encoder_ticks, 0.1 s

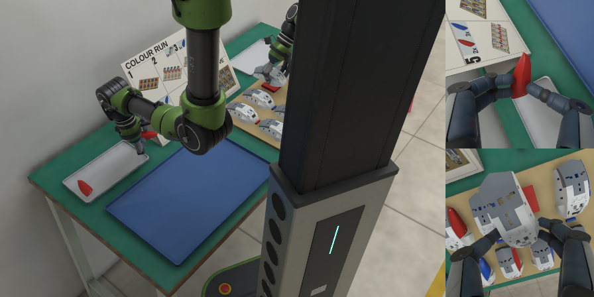R joints 9 13 69 36 -93 61, 538 -226 89, 12 -2 -99, 27 -96 5, 55, tips 0 -36 145, 12 37 147, -12 36 146. L joints 26 -6 89 4 -95 -46, 427 301 80, 47 -35 -81, -82 17 -55, 18, tips 0 18 129, 12 -17 130, -12 -17 130. Torso joints 821. Base. Camera -625 463 1050, 66 -27 -70, -38 -92 0
2148,2194,2834,2458,987,2746,55,0,-36,145,12,37,147,-12,36,146,2346,1976,3061,2094,966,1521,18,0,18,129,12,-17,130,-12,-17,130,821,0,0,2048

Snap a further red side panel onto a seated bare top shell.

2078,2117,2954,2421,979,2667,40,0,-17,141,12,20,144,-12,20,143,2257,1998,3067,2067,991,1279,16,0,18,129,12,-16,129,-12,-17,130,821,0,0,2048
